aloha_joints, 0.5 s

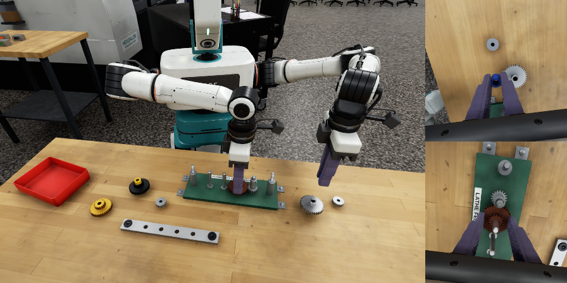R joints 115 2 -104 76 -62 85 -3, 454 42 43, 0 0 -100, 96 -30 0, 44. L joints 118 39 -103 79 110 -99 -68, 516 252 97, 0 0 -100, 96 -29 0, 18. Torso joints 216. Base. Camera 923 -80 568, -79 8 -61, 12 99 -2
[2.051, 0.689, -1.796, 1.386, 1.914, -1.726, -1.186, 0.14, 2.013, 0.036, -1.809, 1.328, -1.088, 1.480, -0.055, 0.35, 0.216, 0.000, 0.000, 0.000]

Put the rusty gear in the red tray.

[2.051, 0.689, -1.796, 1.386, 1.914, -1.726, -1.186, 0.00, 2.013, 0.036, -1.809, 1.328, -1.087, 1.480, -0.054, 0.00, 0.216, 0.000, 0.000, 0.000]
